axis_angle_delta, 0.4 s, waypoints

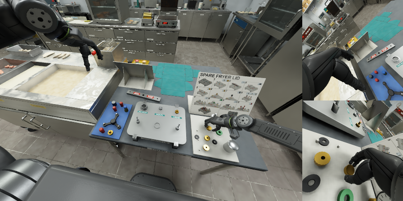R 485 -309 828, 0 0 -100, 59 81 0, 32, tips 12 17 104, 20 61 105, 5 62 105, -8 34 56, -18 33 50. L 476 318 1225, 0 0 -100, -100 0 0, 80, tips 13 7 104, 20 -83 105, 5 -86 105, -9 -34 56, -18 -33 50. Base. Camera 129 14 1438, 64 12 -76, 18 -98 0

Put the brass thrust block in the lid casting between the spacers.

right position: 0.0 0.0 -0.1; gripper: 2.2; thumb: 0.0 0.5 0.0; index: 0.0 -0.5 0.0; middle: 0.0 -0.5 0.0; ring: 0.0 -0.1 0.0; little: 0.0 -0.1 0.0
left position: 5.3 -3.1 -7.3; rotation: 0.07 -0.15 -0.99 1.9; gripper: 5.4; thumb: 0.0 -1.4 0.0; index: 0.0 1.2 0.0; middle: 0.0 1.3 0.0; little: 0.0 0.0 0.0
base: 0.0 0.0 0.0
